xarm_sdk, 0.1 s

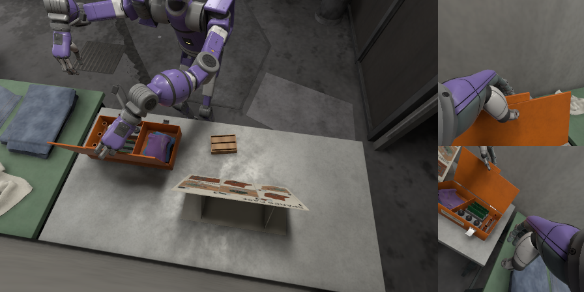R 501 -289 253, 0 0 -100, 98 18 0, 40, tips 15 19 125, 24 75 126, 6 74 125, -10 41 66. L 800 31 272, 28 -57 -77, -96 -17 -22, 27, tips 15 -26 124, 23 -68 126, 6 -69 125, -10 -40 66. Base. Camera 1006 503 955, -44 -14 -89, -32 95 1
right.set_servo_cartesian([501.1, -289.0, 252.7, 179.8, -0.2, 100.1])
right.set_gripper_position(356)
right.move_thumb(15.0, 19.3, 124.7)
right.move_index(23.6, 74.6, 125.5)
right.move_middle(6.4, 74.3, 125.3)
right.move_ring(-9.8, 40.6, 65.6)
left.set_servo_cartesian([799.6, 30.8, 272.1, -163.9, -36.8, -89.7])
left.set_gripper_position(241)
left.move_thumb(15.1, -26.3, 124.4)
left.move_index(23.4, -68.1, 125.6)
left.move_middle(6.1, -68.9, 125.0)
left.move_ring(-9.8, -40.4, 65.9)
base.move(0.0, 0.0, 0.0)

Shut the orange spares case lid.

right.set_servo_cartesian([501.0, -289.0, 252.7, 179.8, -0.2, 100.1])
right.set_gripper_position(358)
right.move_thumb(14.9, 19.4, 124.7)
right.move_index(23.6, 74.9, 125.6)
right.move_middle(6.7, 74.8, 125.1)
right.move_ring(-9.8, 40.4, 65.3)
left.set_servo_cartesian([783.3, 27.3, 275.2, -161.7, -36.5, -90.5])
left.set_gripper_position(173)
left.move_thumb(15.0, -30.4, 124.4)
left.move_index(23.4, -67.1, 125.6)
left.move_middle(6.1, -65.6, 125.0)
left.move_ring(-9.8, -40.4, 65.8)
